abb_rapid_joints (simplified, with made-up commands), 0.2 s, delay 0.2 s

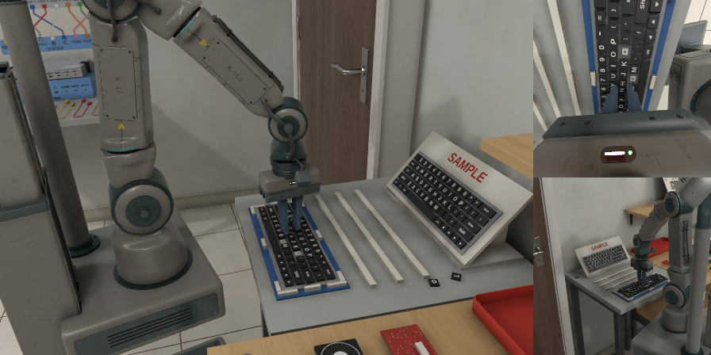R joints 5 -1 -20 139 0 42 71, 326 -123 39, 1 1 -100, -99 11 -1, 16. Torso joints 346. Base. Camera -25 -799 518, 37 82 -44, 90 -43 -5
MoveAbsJ [5.1,-1.3,-19.9,139.1,0.1,41.9,71.2], v10, fine, tool0;
g_MoveTo 15.8;
Set_torso [345.8];
Set_base [0.0,0.0,0.0];

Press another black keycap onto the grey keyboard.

MoveAbsJ [7.0,-2.2,-21.2,142.3,-1.3,39.7,77.9], v80, fine, tool0;
g_MoveTo 12.5;
